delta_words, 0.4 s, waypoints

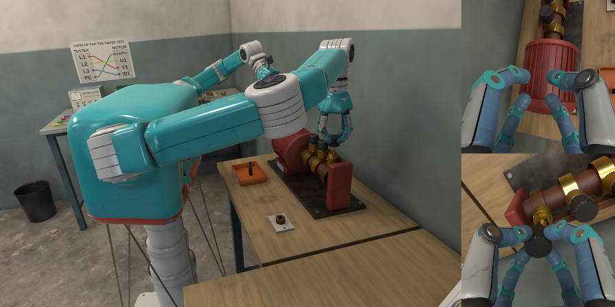R 254 290 714, 4 100 0, 84 -3 54, 23, tips 0 -17 121, 17 0 122, 0 19 122, -19 0 122. L 162 235 989, 44 70 -56, -60 -24 -76, 28, tips 0 20 123, 20 0 124, 0 -21 123, -21 0 123. Base. Camera 505, -3 40 91, 100 8 0

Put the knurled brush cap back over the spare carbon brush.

R down 5 away 6 ccw 8 tipleft 2 close 16t499513493i480503489m494473483r529503481 L left 6 up 4 away 17 tipnear 2 tipright 2 open 1t500500500i500500500m500500500r500500500 B500500500
